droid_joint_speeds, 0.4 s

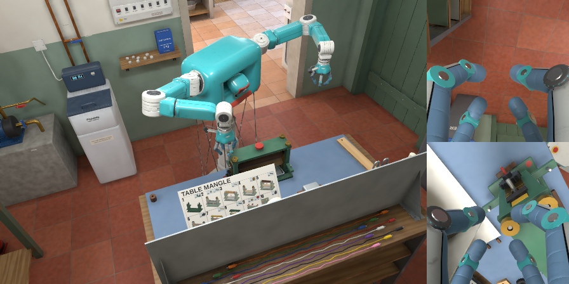R joints 97 93 -93 118 -74 82 150, 377 -389 289, -1 -1 -100, 32 95 -1, 37, tips 0 -25 123, 25 0 123, 0 25 123, -25 0 123. L joints 68 85 -61 115 -82 89 -108, 397 374 262, 0 0 -100, -90 -44 0, 35, tips 0 24 123, 24 0 123, 0 -25 123, -24 0 123. Torso joints 564. Base. Camera 1118 -1113 1292, -55 49 -67, 71 70 -8

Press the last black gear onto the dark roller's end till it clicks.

[0.00, -0.01, 0.00, -0.01, 0.00, 0.00, 0.00, 0.71, 0.000, 0.000, 0.000, 0.000, 0.000, 0.000, 0.000, 0.000, 0.000, 0.000, 0.000, 0.000, 0.00, 0.00, 0.00, 0.00, 0.00, 0.00, 0.00, 0.72, 0.000, 0.000, 0.000, 0.000, 0.000, 0.000, 0.000, 0.000, 0.000, 0.000, 0.000, 0.000, 0.000, -0.004, -0.020, 0.499]
